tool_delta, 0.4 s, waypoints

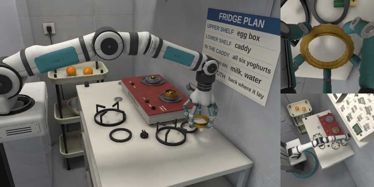R 275 535 885, 0 100 0, 89 0 -46, 93, tips 0 -55 146, 52 -17 146, 32 44 146, -32 44 146, -52 -17 146. Base. Camera 626, 1 42 91, 100 -2 0

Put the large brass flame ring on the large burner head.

R593374455500500500485t500517497i476508495m486480495r514480495l524508495 B500500500
